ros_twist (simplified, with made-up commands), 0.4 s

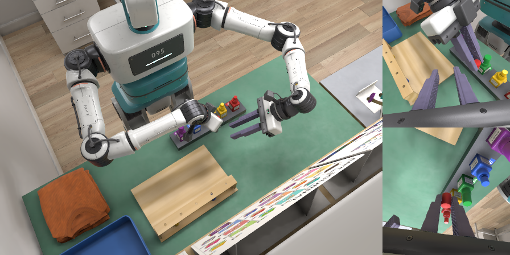R 359 108 134, -16 49 -86, -96 -29 1, 20. L 458 115 194, -35 -65 -68, -88 48 0, 33. Base. Camera 836 -251 1178, -42 22 -88, 51 86 -3

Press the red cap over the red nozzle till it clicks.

right_twist: {linear: {x: -0.100, y: 0.244, z: 0.041}, angular: {x: 0.09, y: 0.04, z: 0.46}}
right_gripper: {position: 0.000}
left_twist: {linear: {x: 0.000, y: 0.000, z: 0.000}, angular: {x: 0.00, y: 0.00, z: 0.00}}
left_gripper: {position: 0.033}
cmd_vel: {linear: {x: 0.000, y: 0.000}, angular: {z: 0.000}}
